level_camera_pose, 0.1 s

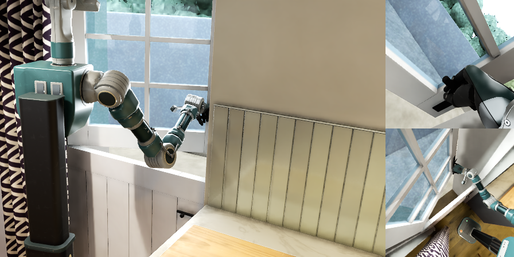R 67 539 1865, 27 88 40, 4 -42 91, 0, tips 15 39 125, 21 53 126, 4 54 126, -13 54 122, -28 59 110. Camera 1689, 1 29 96, 100 -4 0
R517635716527588540504458591000t500500500i500500500m500500500r500500500l500500500

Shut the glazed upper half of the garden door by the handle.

R518640715534586539500459591000t501508497i499494498m500497499r500496500l500498500
